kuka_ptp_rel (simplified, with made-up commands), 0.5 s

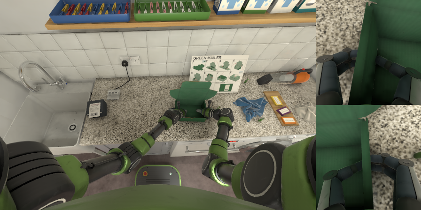R joints 29 4 77 53 -78 38, 566 -349 13, 61 -2 -79, -3 -100 1, 5, tips 0 -11 129, 12 11 130, -12 11 130. L joints -41 15 62 18 -26 105, 566 -145 8, 63 3 -78, 2 -100 -2, 23, tips 0 22 128, 12 -19 130, -12 -19 129. Torso joints 816. Base. Head 0 60. Camera 94 -1 895, 50 0 -86, 0 -100 0

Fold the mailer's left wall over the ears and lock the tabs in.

R: PTP_REL {A1 0.19, A2 0.00, A3 0.08, A4 0.03, A5 -0.21, A6 -0.05}
R: GRIP(0.0)
L: PTP_REL {A1 2.99, A2 2.86, A3 0.46, A4 5.57, A5 -15.27, A6 3.27}
L: GRIP(0.0)
L: SET_thumb({thumb_x 0.0, thumb_y -7.2, thumb_z -4.5})
L: SET_index({index_x 0.0, index_y 5.5, index_z -1.9})
L: SET_middle({middle_x 0.0, middle_y 7.0, middle_z -2.5})
